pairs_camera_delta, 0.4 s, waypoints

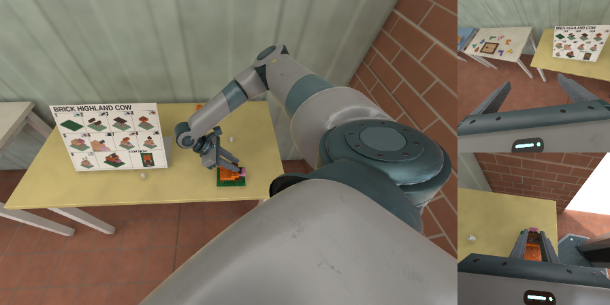R 28 52 789, 65 42 63, 2 82 -57, 30. L -569 142 125, -44 -1 90, 86 -28 42, 128. Base. Head -43 55. Camera 779, 0 -57 -82

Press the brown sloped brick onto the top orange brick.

R: position x=+1 y=+5 z=+7 grip=-30 | L: position x=+0 y=+0 z=+0 | base forward=+0 left=+0 turn_left=+0.0 | head pan=+0.2 tilt=+0.0
